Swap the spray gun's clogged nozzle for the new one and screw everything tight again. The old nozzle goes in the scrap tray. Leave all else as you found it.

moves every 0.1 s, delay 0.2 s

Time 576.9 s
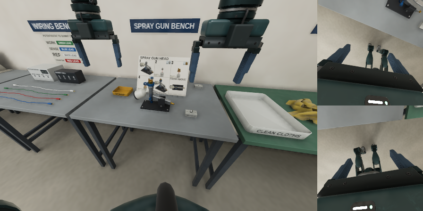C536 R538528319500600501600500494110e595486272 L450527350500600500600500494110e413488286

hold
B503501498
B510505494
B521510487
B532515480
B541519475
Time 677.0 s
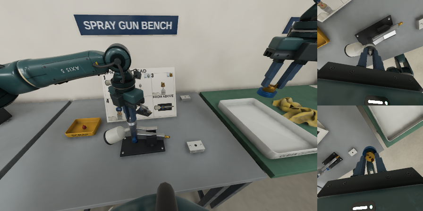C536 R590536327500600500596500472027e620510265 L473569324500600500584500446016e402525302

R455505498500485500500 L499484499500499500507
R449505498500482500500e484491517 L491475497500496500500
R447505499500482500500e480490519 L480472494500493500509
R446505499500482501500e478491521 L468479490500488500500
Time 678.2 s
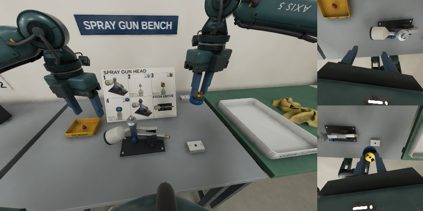C536 R530542327499600500591500541027e593502288 L442555314501600500599500485074e379524279

R446506499500482501500e456500515 L459495487499484500505
R447505499501482500500 L464496489500486500500
R447506499501482500500 L471496491500489501500e491503475
R447506499500482501500 L480497494500493501500e495498482
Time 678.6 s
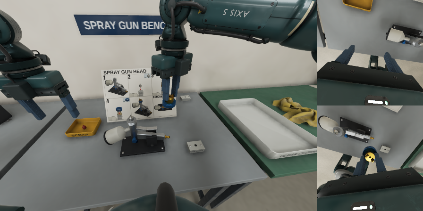C536 R507545326500600500577501564027e574501296 L423552309501600500599499511088e371529265

R450507499500482501500 L488498496500495500500e498499490
R457509500500485500500 L494500498e499500495
R466511500501489500500 L498500499500499500503
R481511500501494501500 L500500500
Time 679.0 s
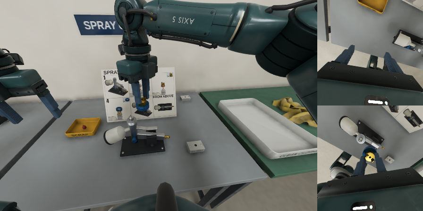C536 R484548326500600499556501583027e553504300 L414551306500600500597500523088e368530256

R494510500
R501506501
R501503500500500500500
R500501500
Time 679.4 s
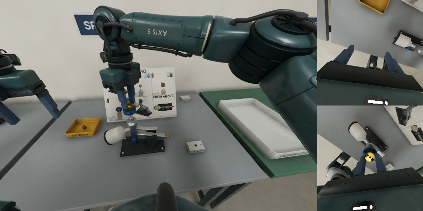C536 R474553326499600500547500588027e545507300 L413551306500600500597500524091e368530256

hold
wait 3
R500501499
R500503499
R500504500
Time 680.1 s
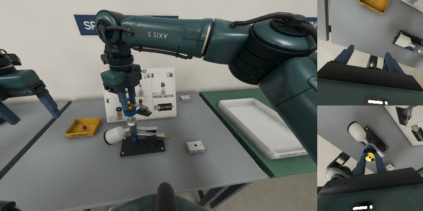C536 R475553326499600500547500588027e545507300 L413551306500600500597500524091e368530256

R500505500
R499505500500500499500
R499505500
R500505499
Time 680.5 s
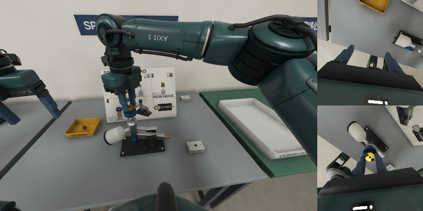C536 R475555326499600500547500588027e545508301 L413551306500600500597500524091e368530256

R500505499
R500505500
R500505500
R500505500
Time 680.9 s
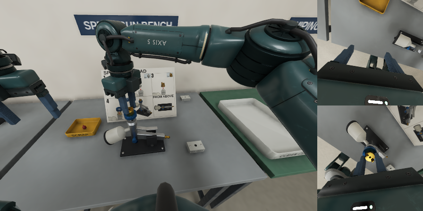C536 R474558326500600500547500588027e545509301 L413551306500600500597500524091e368530256

R500505500
R500505500
R500504500
R500504500
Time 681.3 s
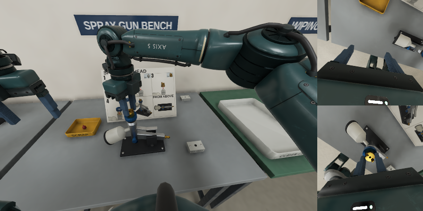C536 R474560326500600500547500588027e545510302 L413551306500600500597500524091e368530256

R500505500
R500505500
R500505500
R500505500
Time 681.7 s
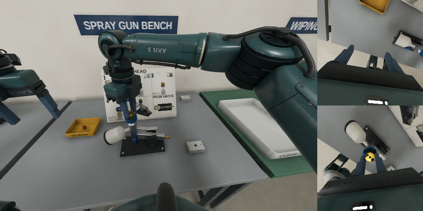C536 R474562326500600500547500588027e545511302 L413551306500600500597500524091e368530256

R500504500
R500503500
R500502500
hold
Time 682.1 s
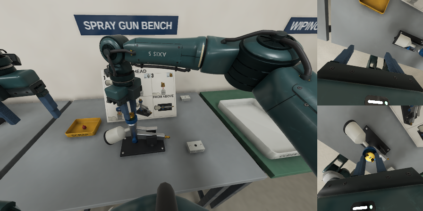C536 R474564326500600500547500588027e545512303 L413551306500600500597500524091e368530256

R500500500
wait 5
R500500500500500500528
hold
hold
hold
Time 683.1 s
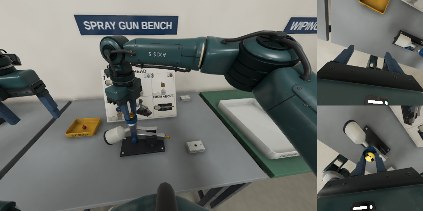C536 R474564326500600500547500588029e545512303 L413551306500600500597500524091e368530256

hold
hold
R500501500
R500505500
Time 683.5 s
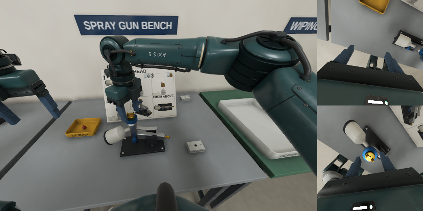C536 R474564326500600500547500588055e545512303 L413551306500600500597500524091e368530256

R501509500
R501512500
R500512500
R499508500
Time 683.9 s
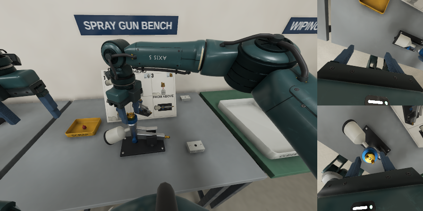C536 R475567326500600500547500588055e546513303 L413551306500600500597500524091e368530256

R499504500
R500502500
hold
R500500500500500500460
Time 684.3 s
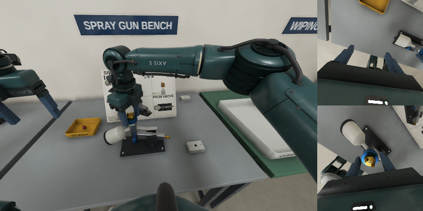C536 R474570326500600500547500588055e546515304 L413551306500600500597500524091e368530256

R500500499500500500460
R500500499500500500460
R500500500500500500460
R500500500500500500490
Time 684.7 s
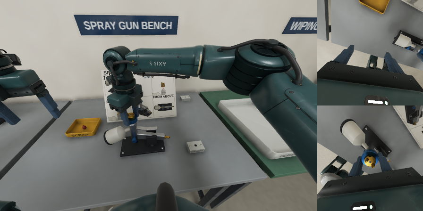C536 R474570326500600500547500588044e546515304 L413551306500600500597500524091e368530256

R500500500500500500490
R500500500500500500490
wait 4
R500500500500522500500
R500500500500543500500
R501500500500552500500
R501500501500553500500e499490496
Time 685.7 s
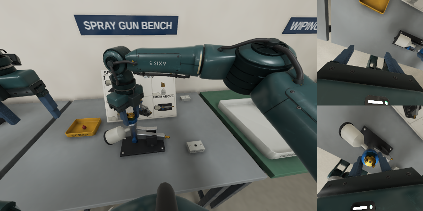C536 R474570326500600500565500576044e546514304 L413551306500600500597500524091e368530256

R501500501499553499500
R501500501499553500500
R502500501500553500500
R502500501500553499500e497488494
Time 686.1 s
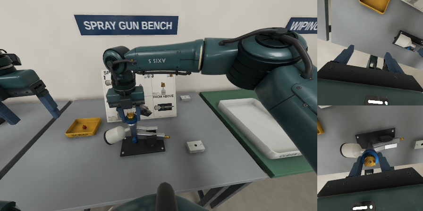C536 R474570326500600500600500509044e545511302 L413551306500600500597500524091e368530256

R502501501499553499500
R503501501499553499500
R503501501499554499500
R504501501499554499500e496487492
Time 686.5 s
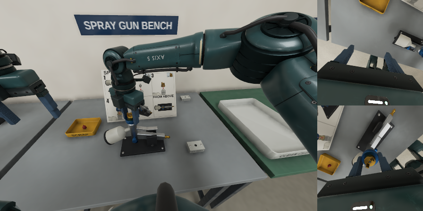C536 R474570326499600500577501436044e544506300 L413551306500600500597500524091e368530256

R504501501499553499500
R504501501499553499500
R504501500499553499500
R504501500499553499500
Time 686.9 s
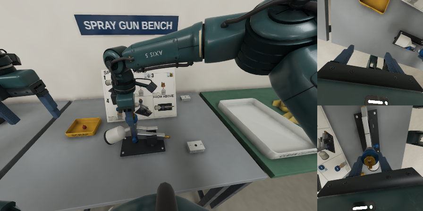C536 R474570326499600501509501400044e542501297 L413551306500600500597500524091e368530256

R505501500499553499500e492488490
R505501500498553499500e492488490
R504501499498554499500e496494495
R504501499498553499500e501501501
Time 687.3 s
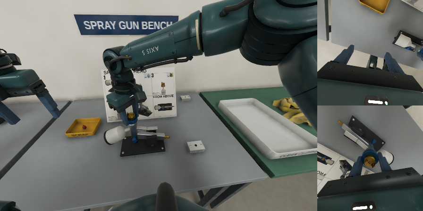C536 R474570326499600501436501423044e539496293 L413551306500600500597500524091e368530256

R504501499499553500500e501501501
R504501499499553500500e502501501
R503501499499553500500e503502502
R503501499499553500500e501500501
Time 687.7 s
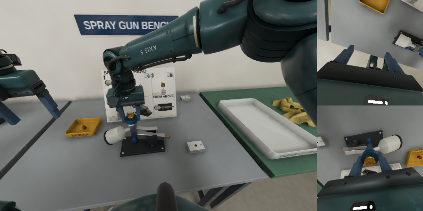C536 R474570326500600501400500491044e538495291 L413551306500600500597500524091e368530256

R503501499499553500500e501500501
R503501499499553500500e501499500
R502501499499553500500e501500500
R502501499499553500500e501501501
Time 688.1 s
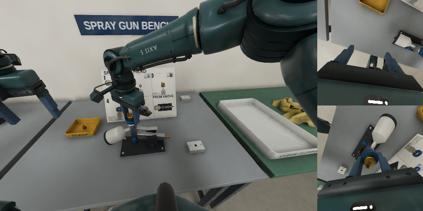C536 R474570326500600501423500564044e538495292 L413551306500600500597500524091e368530256

R502501499499553500500e500499499
R502501500499549500500
R502501500499531500500
R502501500499512500500
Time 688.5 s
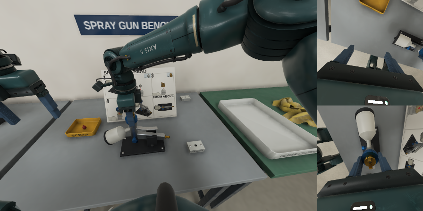C536 R474570326500600501490499599044e537494291 L413551306500600500597500524091e368530256

hold
hold
R500500500500500500500
hold
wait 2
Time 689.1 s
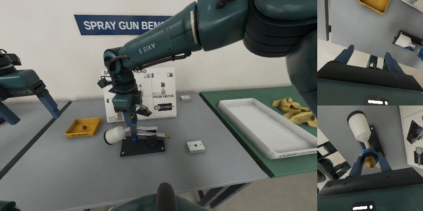C536 R474570326500600501509499600044e536493289 L413551306500600500597500524091e368530256

R501500500500500500510
hold
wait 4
R499500500500498500500
R500500500499482500500
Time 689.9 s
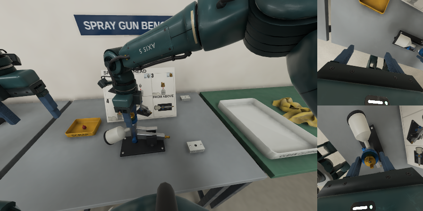C536 R474570326500600501509499600054e536493289 L413551306500600500597500524091e368530256

R501501500499461500500
R501501500500450500500
R500500500500447500500
R499500500500446500500
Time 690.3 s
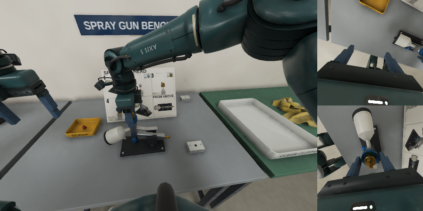C536 R474570326500600500481500598054e538495291 L413551306500600500597500524091e368530256

R499500500500447501500
R500500500500447501500
R500500499500447500500
R499500500500447500500
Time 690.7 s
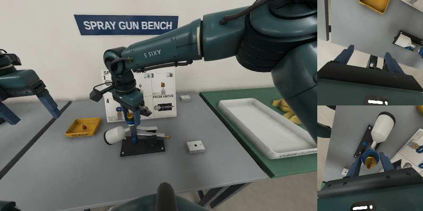C536 R474570326500600500417500556054e541500296 L413551306500600500597500524091e368530256

R499500500500447501500e504508505
R500500500500447501500
R500500499500447500500
R500500500500447500500
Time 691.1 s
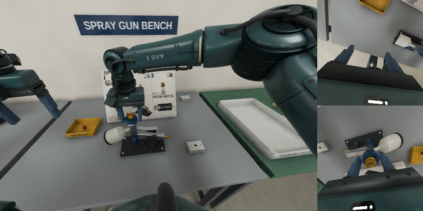C536 R474570326500600500402500481054e543505299 L413551306500600500597500524091e368530256

R500500500500447501500
R500500500500447501500
R500500500500447500500
R499500500500447500500
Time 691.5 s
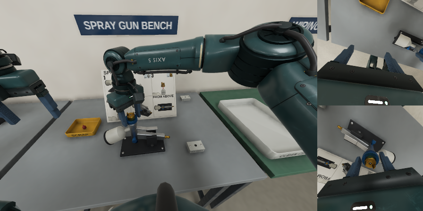C536 R474570326500600500444500417054e545509301 L413551306500600500597500524091e368530256

R499500499500447501500
R500500500500447501500e501505502
R500499500501447500500
R499500500501447500500
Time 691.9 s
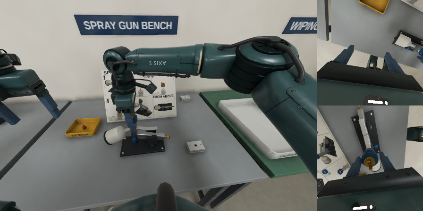C536 R474570326500600500519500402054e546514303 L413551306500600500597500524091e368530256

R499500499500447500500
R500500500500448500500
R500500500500449500500
R500500500500465500500
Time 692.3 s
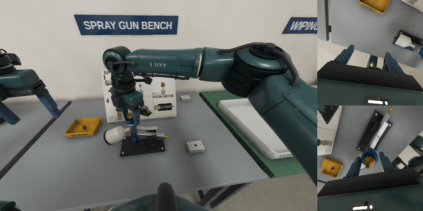C536 R474570326500600500583500444054e546517304 L413551306500600500597500524091e368530256

R500500500500485500500
hold
R500500500500500500460
R500500500500500500460
